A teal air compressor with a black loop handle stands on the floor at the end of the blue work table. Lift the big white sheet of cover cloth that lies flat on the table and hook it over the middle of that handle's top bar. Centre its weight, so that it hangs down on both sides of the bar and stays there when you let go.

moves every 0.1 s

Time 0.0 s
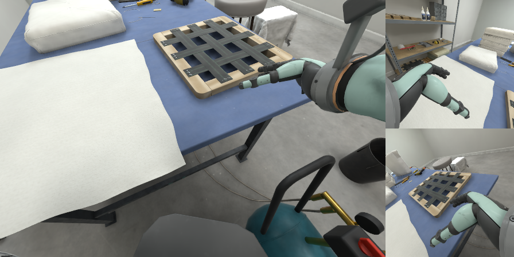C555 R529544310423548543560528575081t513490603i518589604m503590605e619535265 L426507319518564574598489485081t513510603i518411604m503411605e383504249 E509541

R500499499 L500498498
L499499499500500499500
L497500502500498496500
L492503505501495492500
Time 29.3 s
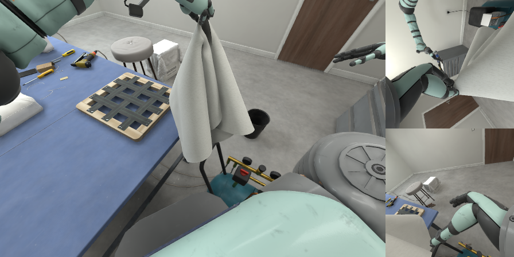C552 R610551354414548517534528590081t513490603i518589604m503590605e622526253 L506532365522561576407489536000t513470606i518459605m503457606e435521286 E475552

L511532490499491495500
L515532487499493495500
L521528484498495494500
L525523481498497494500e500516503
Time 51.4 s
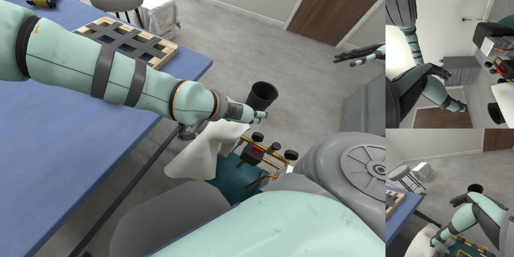C559 R614557346417555512536537586081t513490603i518589604m503590605e624520249 L540577310542569559410525536070t512502605i518419605m504419605e439515279 E475552

hold
hold
hold
hold
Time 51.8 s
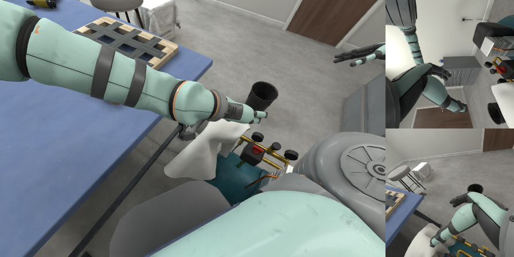C559 R614557346417555512536537586081t513490603i518589604m503590605e624520249 L540577310542569559410525536070t512502605i518419605m504419605e439515279 E475552

hold
hold
hold
hold
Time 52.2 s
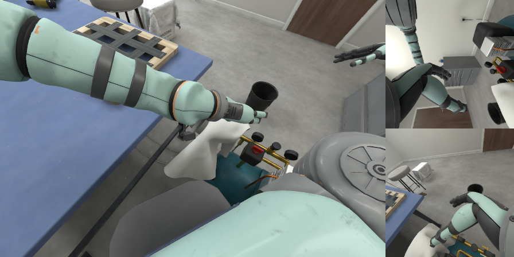C559 R614557346417555512536537586081t513490603i518589604m503590605e624520249 L540577310542569559410525536070t512502605i518419605m504419605e439515279 E475552

done
